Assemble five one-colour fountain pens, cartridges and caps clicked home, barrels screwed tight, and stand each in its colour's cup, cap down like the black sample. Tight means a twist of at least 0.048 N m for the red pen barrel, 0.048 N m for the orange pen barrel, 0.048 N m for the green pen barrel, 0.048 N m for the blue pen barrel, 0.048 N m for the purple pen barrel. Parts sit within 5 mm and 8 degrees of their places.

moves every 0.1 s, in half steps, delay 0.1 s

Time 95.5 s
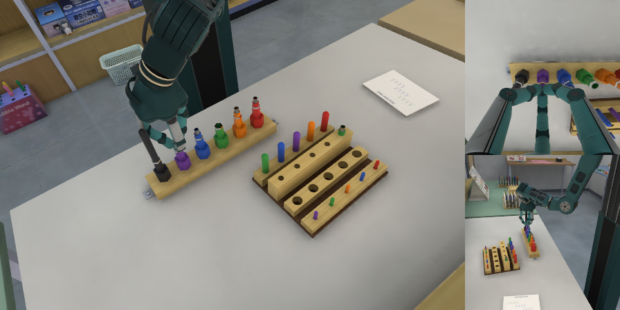C550 R459608353500600499600500505004t500490652i508505651m491505652e481558419

Rt500512494i488492493m514490491
Ri486492491m517490489
hold
Ri486492492
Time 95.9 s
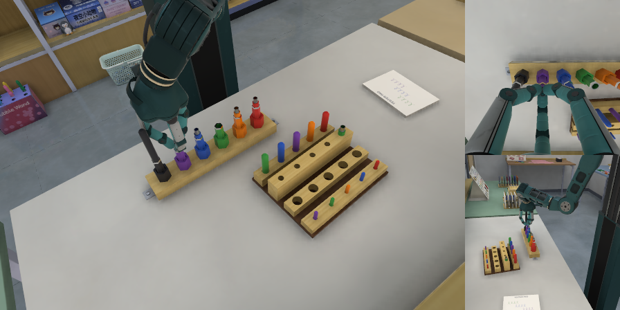C550 R459608353500600499600500505003t500490652i509505651m491505652e481558419

Rt500509495i489494494m512493493
R500508500t500503498i496498498m504498498
R500502500t500499500i501500500m499500500
R500500500t500499500i501501500
Rt500498500i502501500m499501500
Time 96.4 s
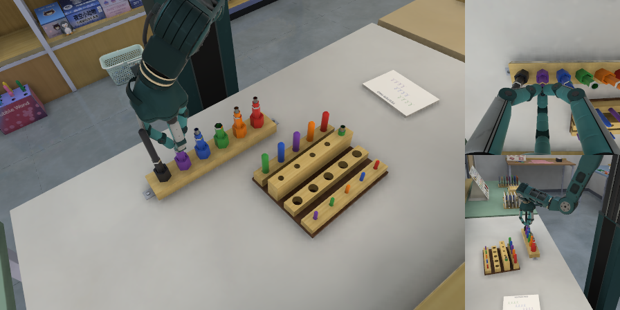C550 R459608353500600500600500505006t500489652i509505651m490506652e481558419

R501498502t500498500i503502500m498501500
R501496502t500494500i506503501m495503500
R500494500t500494500i506504501m494503500
R500488500t500496500i504502501m496502500
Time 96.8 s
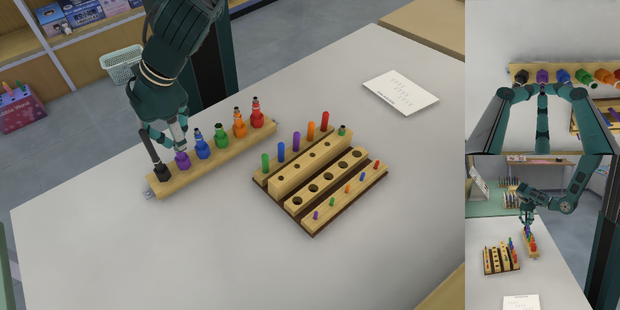C550 R459607353500600500600500505014t500484652i513507651m487508652e481558419

R502468499
R509446499500498500500i500500501
R532438503500494500500
R555444507500490500500
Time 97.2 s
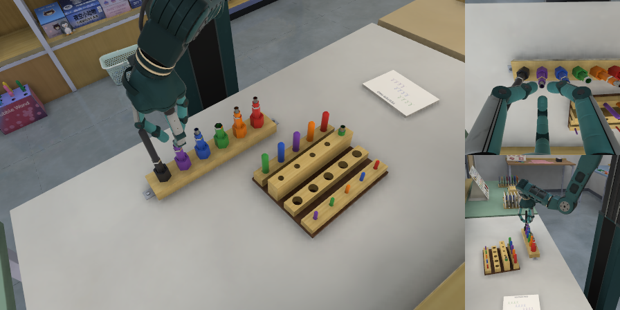C550 R460599353500600499600500506020t500482652i516509652m484509652e482558418

R578464508503484501500
R593488509503482501500
R597508508500480500500
R598518510499480498500
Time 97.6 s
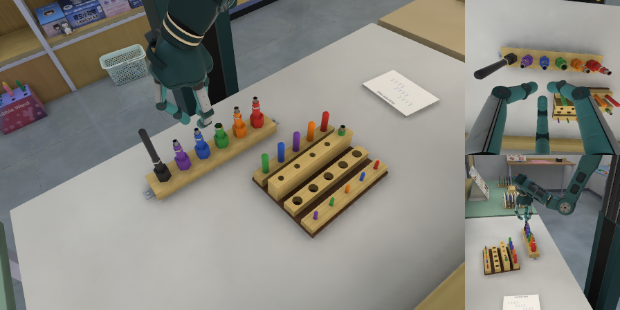C550 R477593355499600500598501517020t500482652i515509652m484509652e488558420

R598520510501480497500
R598520510502480499500
R600520509502480499500
R600522509499480498500
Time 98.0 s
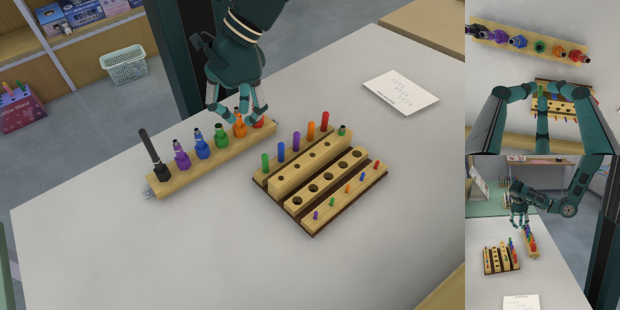C550 R498597357499600500595501532020t500482652i515509652m484509652e493558422

R600522509499480498500
R600520509501480497500
R599520507501480497500
R597522508499482498500
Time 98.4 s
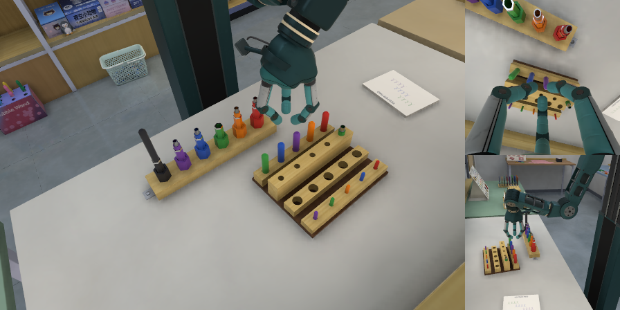C550 R520602359500600500589500546020t500482652i515509652m484509652e501557421

R591522510500482500500
R584522509502482499500
R570522506501486497500
R553522504499490498500
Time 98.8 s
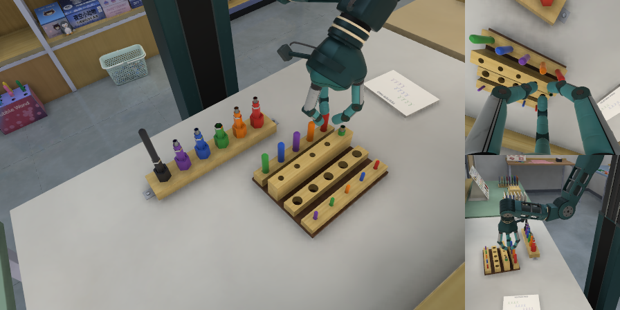C550 R539607361499600500582500557020t500482652i515509652m484509652e509554419

R527516503
R508508502
R500504500
hold
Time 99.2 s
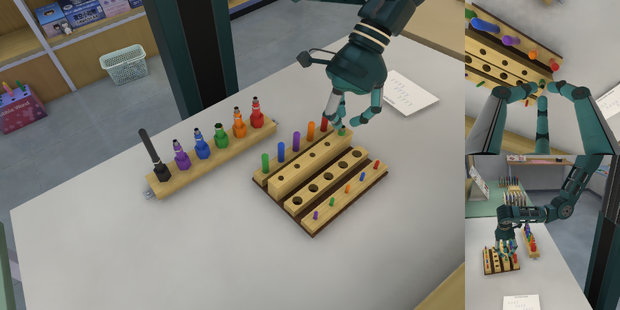C550 R544610362500600500580500559020t500482652i515509652m484509652e511553418

R499502498
hold
R500500500
hold
hold
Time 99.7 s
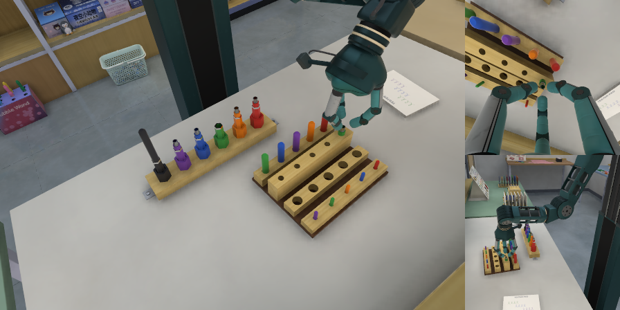C550 R544610362500600500581500559020t500482652i515509652m484509652e511553418

R500508500
R500518500
R500524500
R500524500t500502500i498499500m502499500
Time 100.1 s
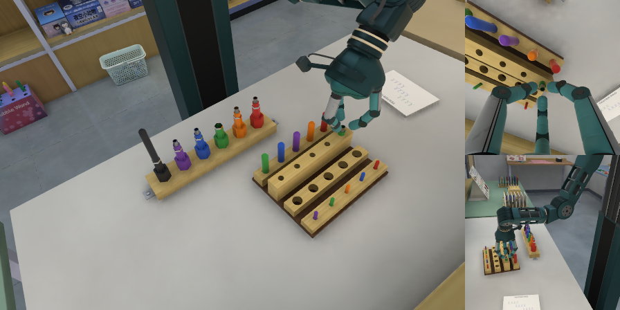C550 R544613362500600500580500559020t500482652i515509652m484509652e511553418

R500516500t500504500i496498500m504498500
R500508500i496498500
Rt500504500i496497500m504497500
Rt500504500i496497500m504497500
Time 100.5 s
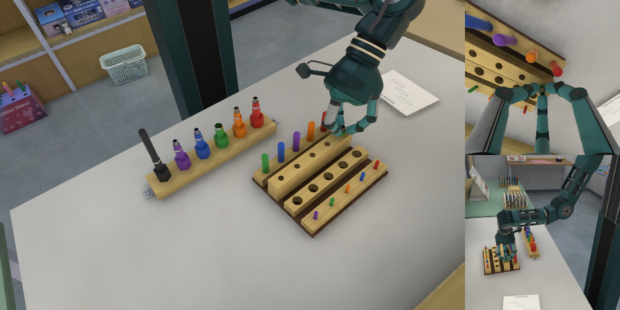C550 R544616362500600500580500559011t500486652i512507653m488507653e511553418

Rt500504500i495497500m504497500
Ri499500500m501500500
Rt500504498i493496496m507496496
Rt500508495i487493492m513493492
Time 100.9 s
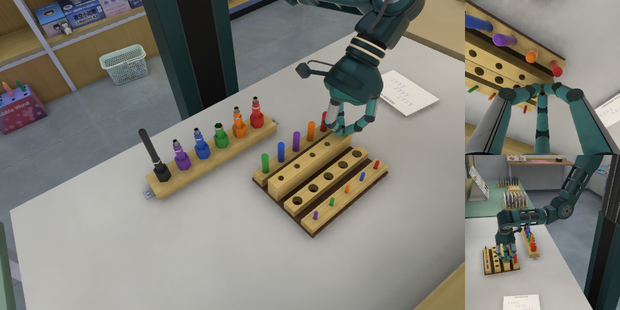C550 R544615362500600500581500559007t500488653i510506653m489506653e511553418

Rt500512493i483490489m517490489
hold
R499500498i485491490
hold
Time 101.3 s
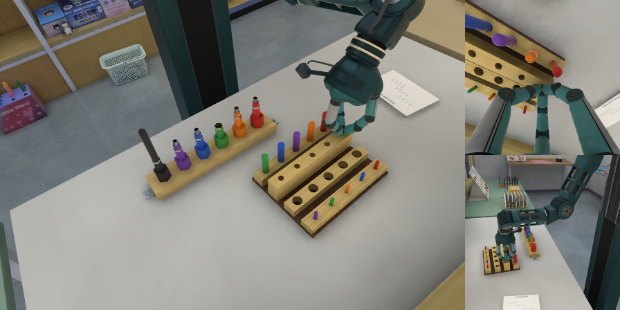C550 R544616362500600500580500559005t500489652i508505652m490506652e511553418

hold
R499470498500494500500
R499440498500490500500
R497420499500486500500
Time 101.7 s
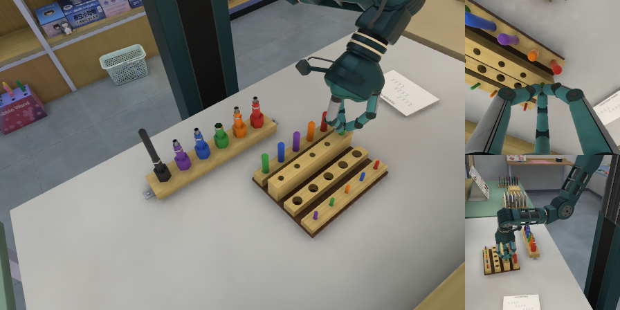C550 R544609361500600500578500562005t500489652i508505652m490505652e510553419

R492414502500486500500
R477414504500486500500
R459422505501488502500
R434440506
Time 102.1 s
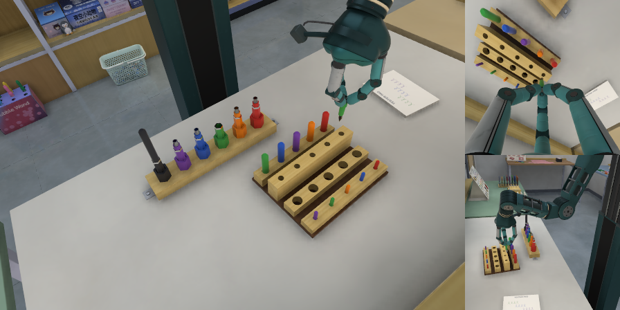C550 R539592362500600499572500570005t500489652i508505652m491505652e508555420

R413460506
R399486510502504499500
R395504510502506499500
R393512511501508502500
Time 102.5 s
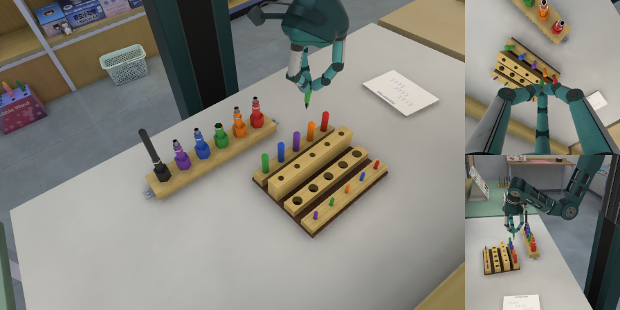C550 R519587364501600500573499569005t500489652i508505652m491505652e498558424

R395514510499508503500
R397516509498508501500
R397516509500510500500
R401516509501510502500
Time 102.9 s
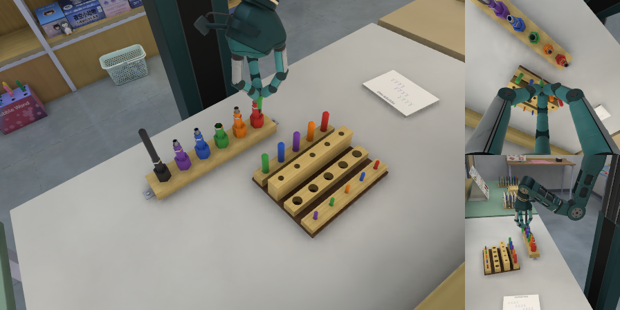C550 R497590365501600500577499564005t500489652i508505652m491505652e488561432

R407518507499508503500
R428522507499506503500
R447524505i486492491m515490490
R471516503498502501500m515490490
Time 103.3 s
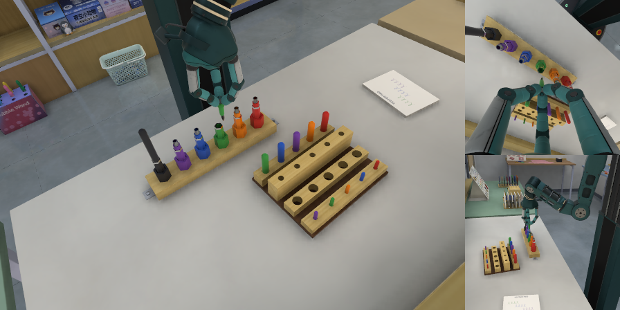C550 R480595367500600500580499560005t500489652i508505652m491505652e485562437

R491508501m515490490
Rm515490490
R502500499501500502500m515490490
Rm515490490
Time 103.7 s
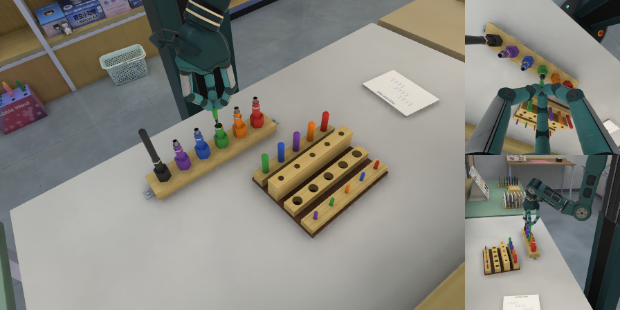C550 R479596367500600500580500560005t500489652i508505652m491505652e484562438

Rm515490490
Rm515489490
Rm515489490
R500502500m515489490
R501508502m515489490
R502516503m515489490
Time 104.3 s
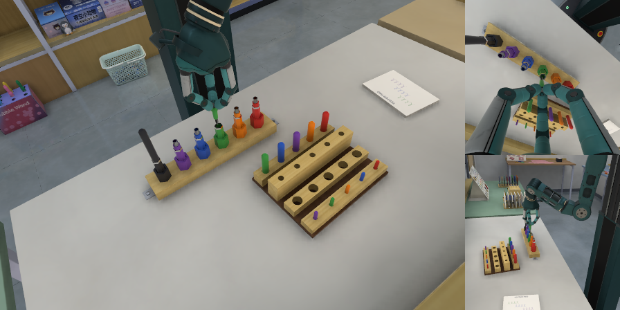C550 R479596367500600500580500560004t500489652i508505652m491505652e484562438

R502520503m515489490
R501524502m515489490
R501532502m515489490
R500538500m514489490
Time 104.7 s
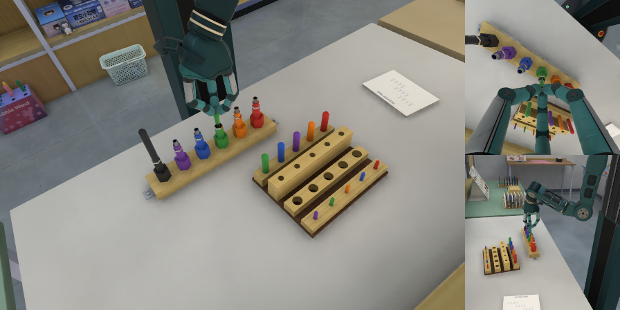C550 R480602367500600500580500560004t500489652i508505652m491505652e484562440

R500534500m514489490
R500526500m514489490
R500520500m514489490
R500518500m514489490
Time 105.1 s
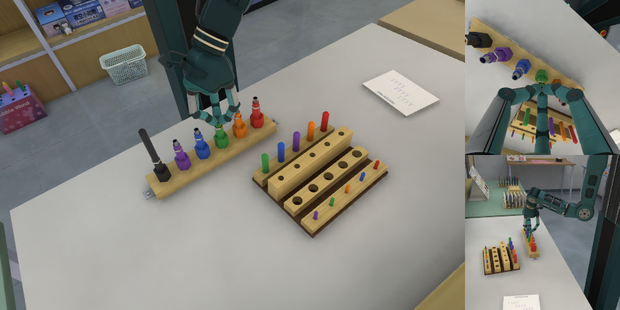C550 R480608367500600500580500560004t500489652i508505652m491505652e484562442

R501516502m514489490
R501518502i488492493m513489491
R500518500i488492493m513489491
Ri486492491
